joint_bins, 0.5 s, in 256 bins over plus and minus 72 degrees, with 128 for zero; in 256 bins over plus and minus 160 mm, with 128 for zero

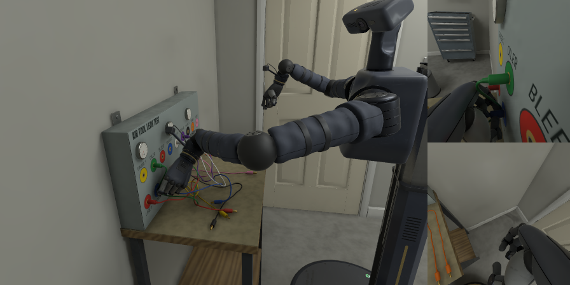R joints 55 70 -35 119 79 -97 91, 464 -303 1051, -8 52 -85, 70 -58 -41, 11, tips 17 28 106, 17 66 108, 6 43 74, -10 40 66, -22 39 60. L joints 79 42 -92 80 36 -99 163, 656 395 927, 57 21 -79, 35 -94 0, 0, tips 10 -38 105, 18 -59 108, 6 -46 62, -10 -44 56, -22 -42 51. Torso joints 682. Base. Camera 171 988 1369, 40 -85 -35, -91 -41 -5

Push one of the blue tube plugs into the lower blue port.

128 129 128 128 128 128 128 29 128 128 128 128 128 128 128 128 128 128 128 128 128 128 128 128 130 128 132 128 126 129 0 125 145 142 123 111 141 128 130 134 128 130 132 129 129 132 128 128 128 128
